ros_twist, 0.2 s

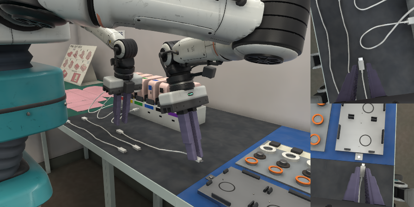R 374 -271 55, -3 -31 -95, -100 7 1, 12. L 398 77 49, 1 18 -98, 100 -7 0, 22. Base. Camera -84 -599 349, 67 69 -28, 72 -70 0

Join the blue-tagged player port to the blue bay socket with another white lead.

right_twist: {linear: {x: 0.002, y: -0.003, z: 0.000}, angular: {x: -0.02, y: -0.03, z: 0.00}}
right_gripper: {position: 0.000}
left_twist: {linear: {x: -0.001, y: 0.000, z: -0.007}, angular: {x: 0.00, y: 0.00, z: 0.00}}
left_gripper: {position: 0.022}
cmd_vel: {linear: {x: 0.000, y: 0.000}, angular: {z: 0.00}}
